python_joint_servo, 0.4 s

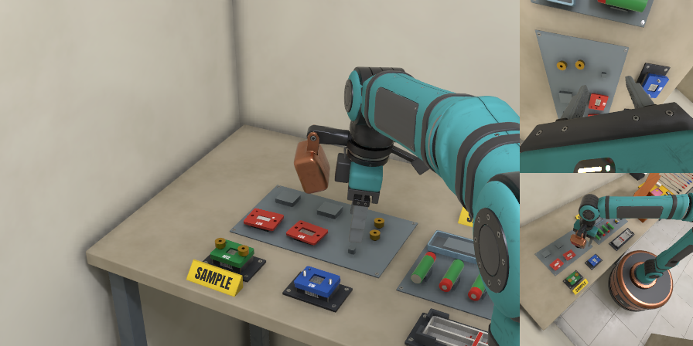R joints 7 0 108 7 70 -76, 650 -42 71, 5 11 -99, -93 38 -1, 67. Camera -350 348 806, 83 -20 -51, -25 -97 -4
arm.servo_j([0.114, -0.005, 1.878, 0.119, 1.230, -1.334])
arm.gripper.move(0.067)

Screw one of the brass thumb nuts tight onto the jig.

arm.servo_j([0.140, 0.065, 1.811, 0.030, 1.271, -1.992])
